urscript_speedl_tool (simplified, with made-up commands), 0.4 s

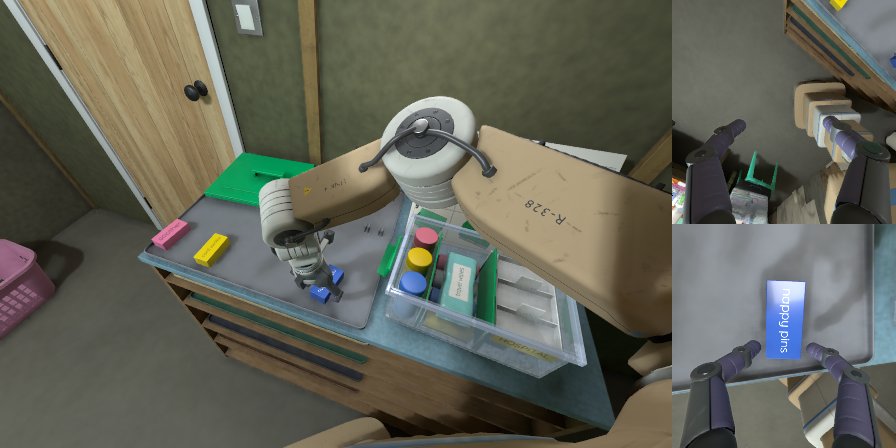R -36 563 333, 11 98 18, 86 0 -52, 53, tips 0 -35 146, 0 34 147. L -439 217 143, 0 100 0, 95 0 31, 91, tips 0 54 146, 0 -53 147. Base. Head -18 46. Camera 601, 0 72 69, 100 0 0

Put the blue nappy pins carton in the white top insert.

right: speedl(in_tool([-0.001, -0.001, 0.002, 0.00, 0.00, 0.00]), a=5)
right: rq_move(168)
right: set_thumb([0.000, 0.011, 0.000])
right: set_index([0.000, -0.013, 0.000])
left: speedl(in_tool([0.000, 0.000, 0.000, 0.00, 0.00, 0.00]), a=5)
left: rq_move(70)
left: set_thumb([0.000, 0.000, 0.000])
left: set_index([0.000, 0.000, 0.000])
set_base([0.000, 0.000, 0.000])
set_head([0.00, 0.00])
